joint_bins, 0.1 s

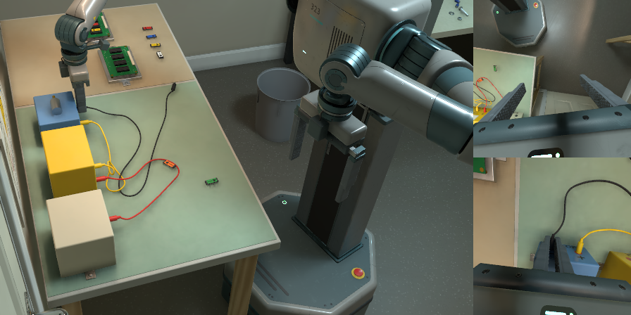R joints 88 63 -110 92 -92 68 -134, 582 -485 849, 0 0 -100, 30 96 0, 12. L joints 118 60 -94 129 -67 97 -110, 433 291 1157, 0 0 -100, 0 100 0, 128. Torso joints 740. Base. Camera 1122 790 1990, -49 -52 -70, -79 61 9

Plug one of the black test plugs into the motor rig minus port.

128 128 128 128 128 128 128 49 128 128 128 128 128 128 128 255 128 128 128 128
